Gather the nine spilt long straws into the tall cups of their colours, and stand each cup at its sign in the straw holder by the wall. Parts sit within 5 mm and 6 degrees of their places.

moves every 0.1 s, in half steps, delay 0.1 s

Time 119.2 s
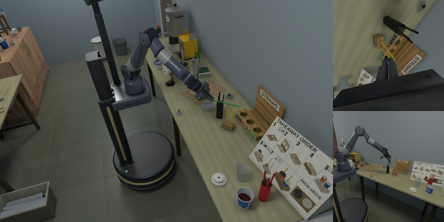C539 R552725554562578510535462586006e460630590

R504464605520512509500
R504470608520512512500
R503476609520512512500
R502480608520512512500
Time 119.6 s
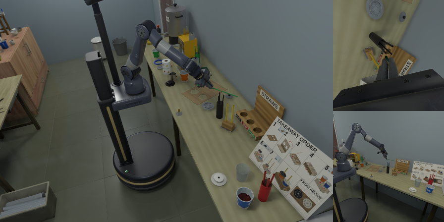C539 R553717578557581516546453576006e457624602

R500482609518512513500
R500484609518512513500
R499488610518512513500
R500488609520512514500
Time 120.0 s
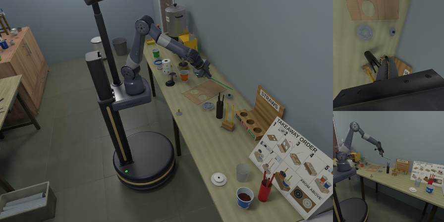C539 R553714602551583522557449564006e455621611

R500488612520512514500
R502488610520512512500
R500488609520512512500
R500488609520512514500
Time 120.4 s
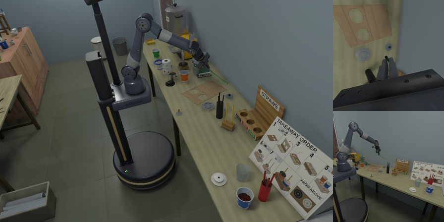C539 R554712626545585530568447550006e455621618

R502490610520512514500
R500490612520512514500
R499492610520512514500
R502492610518512513500
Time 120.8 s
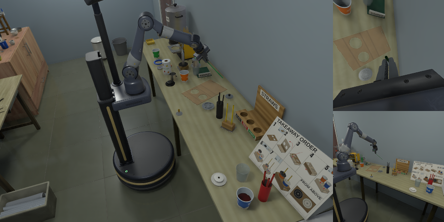C539 R554710651538584538578449536006e458622625

R502492608517512514500
R500490609518512516500
R499492607520512514500
R500492609518512513500
